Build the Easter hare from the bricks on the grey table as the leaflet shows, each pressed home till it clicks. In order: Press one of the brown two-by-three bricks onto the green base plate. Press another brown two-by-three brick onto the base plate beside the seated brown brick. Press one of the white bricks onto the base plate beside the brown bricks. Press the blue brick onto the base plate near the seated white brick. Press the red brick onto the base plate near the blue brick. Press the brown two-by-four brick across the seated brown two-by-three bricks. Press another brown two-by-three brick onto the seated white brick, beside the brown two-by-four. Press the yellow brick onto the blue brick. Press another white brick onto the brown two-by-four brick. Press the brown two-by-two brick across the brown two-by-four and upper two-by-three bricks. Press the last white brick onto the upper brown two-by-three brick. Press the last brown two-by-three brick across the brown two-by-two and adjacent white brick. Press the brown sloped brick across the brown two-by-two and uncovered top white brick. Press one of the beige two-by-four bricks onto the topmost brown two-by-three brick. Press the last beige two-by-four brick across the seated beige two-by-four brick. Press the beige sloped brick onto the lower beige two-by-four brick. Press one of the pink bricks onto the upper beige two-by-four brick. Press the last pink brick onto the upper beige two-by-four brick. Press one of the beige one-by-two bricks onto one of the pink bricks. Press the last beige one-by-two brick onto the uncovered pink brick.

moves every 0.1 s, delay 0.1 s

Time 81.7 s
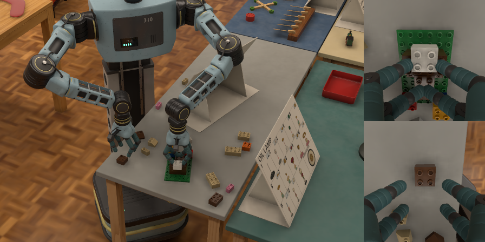C538 R446845649500600500412500548044t518470631i519530631m481529631r481470631e379753642 L498841632502600498400502510024t518520630i519479631m481494626r481505626e544756685

L500502501
L500501501
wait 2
R499508500 L500501502t501481493i501531485m500515492r500485491
R498515500 L500500502t500493498i500511496m500505497r500495497
R498520501 L500499501t500501500i500499500m500499500r500501500
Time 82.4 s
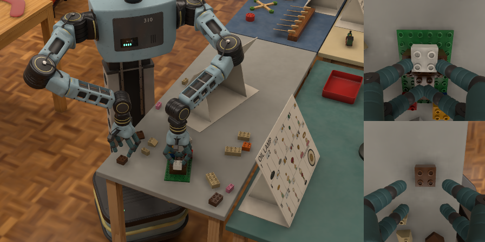C538 R446845649500600500412500548044t518470631i519530631m481529631r481470631e379753642 L498841632502600498400502510025t518520630i519479631m481494626r481505626e544756686

R499518501t500506500i500494499m500495500r500505500 L500497501t500503500i500497500m500497500r500503500
R500513502t500512500i500487499m500489500r500512500 L500490501t500505500i500496500m500496500r500505500
R500507501t500512500i500488500m500489500 L501482503t500510500i500491500m500484503r500517503
Rt500510500i500489500m500489500r500511500 L504477508t500508501i500493500m500482504r500518504
R500501501t500505498i500491497m500493498r500507498 L510478517t500503501i500496500m500484504r500516504
